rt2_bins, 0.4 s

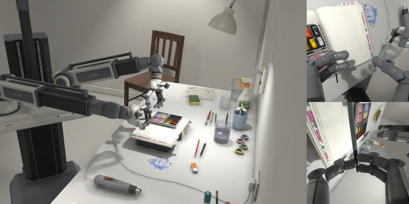R 516 451 181, -25 85 -46, -47 31 83, 0, tips 0 -11 129, 12 6 130, -12 7 130. L 431 518 183, 37 -24 -90, 33 -87 37, 42, tips 0 35 134, 12 -24 131, -12 -24 131. Camera 1662 -118 872, -80 41 -43, 44 90 3

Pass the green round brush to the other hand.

0 128 128 128 128 128 128 255 128 128 128 128 128 128 128 128 128 140 98 137 108 109 105 195 128 122 127 128 129 128 128 128 128
